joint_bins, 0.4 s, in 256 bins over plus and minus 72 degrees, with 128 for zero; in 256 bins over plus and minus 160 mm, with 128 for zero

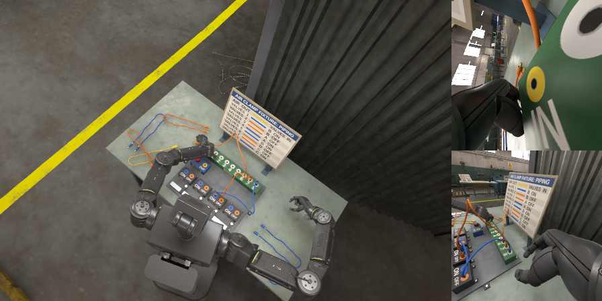R joints 47 110 -57 103 149 -58 -25, 373 -423 281, -15 55 -82, 97 26 0, 14, tips 12 21 104, 13 58 105, 6 36 63, -9 34 55, -18 33 50. L joints 67 13 -97 55 27 -72 58, 650 168 7, -4 54 -84, -100 -8 0, 14, tips 12 -21 104, 13 -58 105, 5 -37 62, -8 -33 55, -18 -33 50. Torso joints 812. Base. Camera -108 -98 1652, 42 5 -90, 32 -94 10

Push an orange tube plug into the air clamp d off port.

128 128 128 128 128 128 128 43 128 128 128 128 128 128 128 128 128 128 128 128 128 128 128 128 127 128 127 128 129 128 45 129 128 128 128 129 128 128 128 128 128 128 128 128 128 128 128 128 128 128
